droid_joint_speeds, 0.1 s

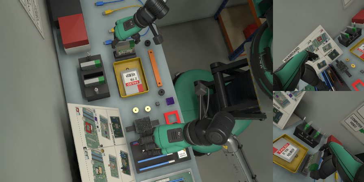R joints 68 56 -61 112 50 -73 47, 544 -185 105, -1 0 -100, 99 10 -1, 51, tips 15 2 125, 15 92 126, 6 43 74, -10 40 66, -21 39 60. L joints 78 56 -49 123 61 -97 55, 483 185 246, 0 0 -100, -100 0 0, 96, tips 15 12 123, 21 -106 124, 4 -106 125, -12 -107 122, -28 -104 102. Torso joints 239. Base. Camera 612 240 1026, -9 -25 -96, -99 14 6

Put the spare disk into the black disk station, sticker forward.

[0.00, 0.00, 0.00, 0.00, 0.00, 0.00, 0.00, 0.59, 0.000, 0.058, 0.000, 0.000, -0.047, -0.001, 0.000, 0.000, 0.000, 0.000, 0.000, 0.000, 0.000, 0.000, 0.000, 0.00, 0.00, 0.00, 0.00, 0.00, 0.00, 0.00, 0.00, 0.000, 0.000, 0.000, 0.000, 0.000, 0.000, 0.000, 0.000, 0.000, 0.000, 0.000, 0.000, 0.000, 0.000, 0.000, 0.000, 0.000, 0.000, 0.00]
